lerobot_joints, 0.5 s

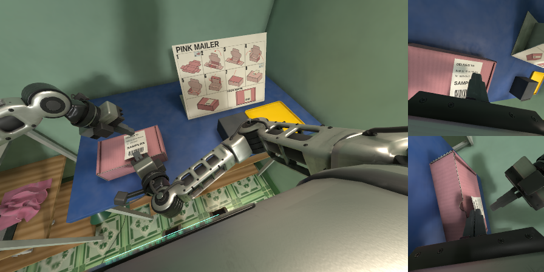R joints 48 6 -108 105 -32 -83 10, 377 119 861, 89 38 -25, 26 2 97, 0. L joints 70 50 -80 105 83 -63 58, 460 127 894, 16 -41 -90, 5 -91 42, 0. Torso joints 411. Base. Head -19 55. Camera 108 -24 1273, 54 -19 -82, -33 -95 0
{"right_j1.pos": 48.2, "right_j2.pos": 6.2, "right_j3.pos": -107.7, "right_j4.pos": 104.8, "right_j5.pos": -32.4, "right_j6.pos": -83.4, "right_j7.pos": 9.8, "right_grip.pos": 0, "left_j1.pos": 70.1, "left_j2.pos": 49.7, "left_j3.pos": -80.3, "left_j4.pos": 105.4, "left_j5.pos": 83.1, "left_j6.pos": -62.9, "left_j7.pos": 57.8, "left_grip.pos": 0, "t1.pos": 410.6, "forward.pos": 0.0, "left.pos": 0.0, "turn_left.pos": 0.0, "pan.pos": -19.1, "tilt.pos": 55.0}

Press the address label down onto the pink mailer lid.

{"right_j1.pos": 48.2, "right_j2.pos": 6.2, "right_j3.pos": -107.6, "right_j4.pos": 104.8, "right_j5.pos": -32.3, "right_j6.pos": -83.3, "right_j7.pos": 9.9, "right_grip.pos": 0, "left_j1.pos": 66.4, "left_j2.pos": 47.7, "left_j3.pos": -81.4, "left_j4.pos": 100.9, "left_j5.pos": 81.0, "left_j6.pos": -59.2, "left_j7.pos": 54.9, "left_grip.pos": 0, "t1.pos": 410.7, "forward.pos": 0.0, "left.pos": 0.0, "turn_left.pos": 0.0, "pan.pos": -19.0, "tilt.pos": 54.9}
